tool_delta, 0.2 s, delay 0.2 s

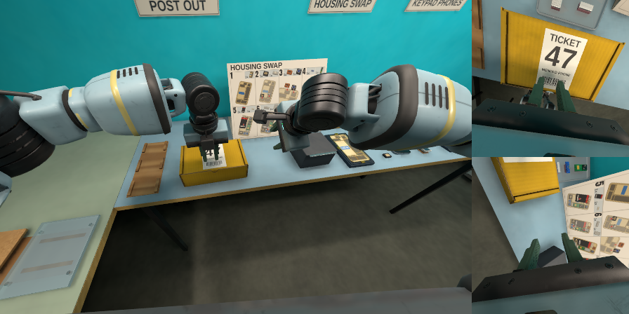R 119 302 359, -11 82 56, -16 -57 81, 44. L -80 362 341, -1 100 6, 98 0 19, 25. Base. Head -3 47. Camera 1262, 0 73 68, 100 0 0

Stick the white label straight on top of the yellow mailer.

R500500500 L497428456500500500535 B500500500
